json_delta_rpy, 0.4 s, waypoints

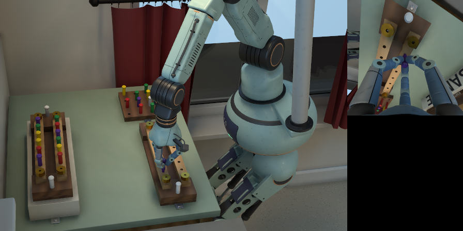R 359 288 90, 0 0 -100, 99 -10 0, 6, tips 0 -11 146, 9 4 146, -11 5 146. Base. Camera 659 1476 1155, -21 -78 -59, -97 22 5

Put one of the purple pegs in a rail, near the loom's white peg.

{"arm": {"position": {"x": 0.1, "y": 0.1, "z": -11.3}, "grip": 0.00, "thumb": {"thumb_x": 0.0, "thumb_y": 11.9, "thumb_z": -6.4}, "index": {"index_x": -15.2, "index_y": -8.7, "index_z": -9.1}, "middle": {"middle_x": 15.9, "middle_y": -10.6, "middle_z": -10.7}}, "base": {"forward": -0.2, "left": 0.0, "turn_left": 0.0}}
